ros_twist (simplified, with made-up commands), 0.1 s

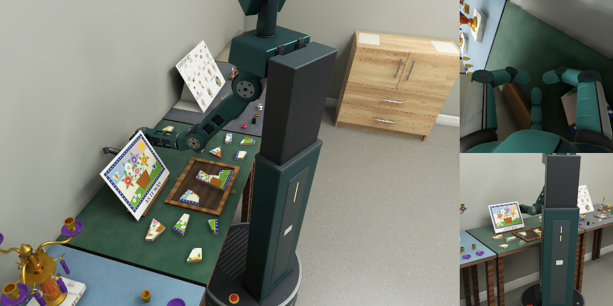R 388 411 36, -32 68 -66, 36 -56 -75, 26, tips 0 -21 136, 18 10 137, -18 11 136. Base. Camera -591 751 952, 56 -55 -62, -69 -72 2

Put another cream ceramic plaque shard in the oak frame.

twist: {linear: {x: -0.003, y: -0.003, z: -0.010}, angular: {x: 0.00, y: 0.00, z: 0.00}}
gripper: {position: 0.026}
thumb: {thumb_x: 0.000, thumb_y: 0.000, thumb_z: 0.000}
index: {index_x: 0.000, index_y: 0.000, index_z: 0.000}
middle: {middle_x: 0.000, middle_y: 0.000, middle_z: 0.000}
cmd_vel: {linear: {x: 0.000, y: 0.000}, angular: {z: 0.00}}
